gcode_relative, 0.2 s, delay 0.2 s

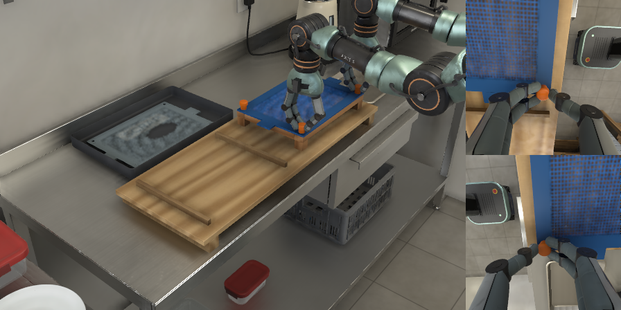R 622 -132 1015, 0 0 -100, 100 -1 0, 10, tips 0 -15 145, 12 11 146, -12 13 146. L 626 132 1014, 0 0 -100, -100 0 0, 10, tips 0 15 144, 12 -12 146, -12 -11 146. Base. Camera -15 1151 1715, 54 -64 -55, -77 -64 -1

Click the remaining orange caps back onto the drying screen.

T1 G91 G1 X0.5 Y-0.3 Z-0.5 A0.0 B0.0 C0.0 S18.0
T1 M100 (thumb) 0.0 -3.3 0.4
T1 M100 (index) 0.0 3.1 0.3
T1 M100 (middle) 0.0 3.1 0.2
T2 G91 G1 X0.0 Y0.0 Z0.0 A0.0 B0.0 C0.0 S17.7
T2 M100 (thumb) 0.0 3.1 0.3
T2 M100 (index) 0.0 -3.1 0.3
T2 M100 (middle) 0.0 -3.2 0.3
